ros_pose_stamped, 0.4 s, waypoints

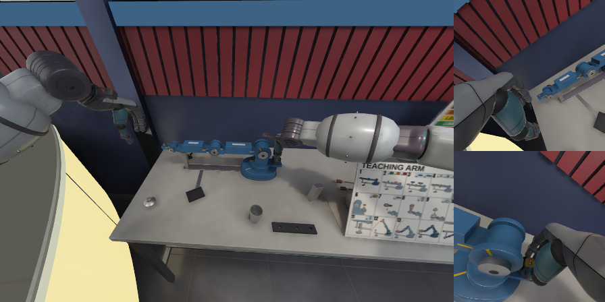R 799 -223 965, 3 1 -100, 96 -26 2, 24, tips 20 36 153, 31 81 154, 6 80 154. L 659 380 1173, 0 -1 -100, -100 0 0, 59, tips 22 -18 153, 30 -97 155, 6 -97 155. Base. Head 3 39. Camera 188 5 1480, 78 4 -63, 5 -100 0
right_pose: {position: {x: 0.7991, y: -0.2231, z: 0.9652}, orientation: {x: 0.794, y: 0.608, z: 0.013, w: 0.006}}
right_gripper: {position: 0.0242}
right_thumb: {thumb_x: 0.0201, thumb_y: 0.0356, thumb_z: 0.1530}
right_index: {index_x: 0.0305, index_y: 0.0806, index_z: 0.1538}
right_middle: {middle_x: 0.0056, middle_y: 0.0798, middle_z: 0.1541}
left_pose: {position: {x: 0.6591, y: 0.3802, z: 1.1732}, orientation: {x: 0.708, y: -0.706, z: 0.004, w: 0.001}}
left_gripper: {position: 0.0586}
left_thumb: {thumb_x: 0.0219, thumb_y: -0.0181, thumb_z: 0.1534}
left_index: {index_x: 0.0295, index_y: -0.0969, index_z: 0.1549}
left_middle: {middle_x: 0.0057, middle_y: -0.0973, middle_z: 0.1545}
base: {forward: 0.0000, left: 0.0000, turn_left: 0.000}
head: {pan: 0.053, tilt: 0.681}

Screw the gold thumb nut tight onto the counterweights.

right_pose: {position: {x: 0.7987, y: -0.2245, z: 0.9657}, orientation: {x: 0.626, y: 0.779, z: 0.014, w: 0.011}}
right_gripper: {position: 0.0233}
right_thumb: {thumb_x: 0.0204, thumb_y: 0.0365, thumb_z: 0.1527}
right_index: {index_x: 0.0306, index_y: 0.0808, index_z: 0.1537}
right_middle: {middle_x: 0.0057, middle_y: 0.0798, middle_z: 0.1540}
left_pose: {position: {x: 0.6587, y: 0.3796, z: 1.1735}, orientation: {x: 0.708, y: -0.706, z: 0.003, w: 0.001}}
left_gripper: {position: 0.0585}
left_thumb: {thumb_x: 0.0219, thumb_y: -0.0176, thumb_z: 0.1534}
left_middle: {middle_x: 0.0058, middle_y: -0.0965, middle_z: 0.1545}
base: {forward: 0.0000, left: -0.0002, turn_left: 0.000}
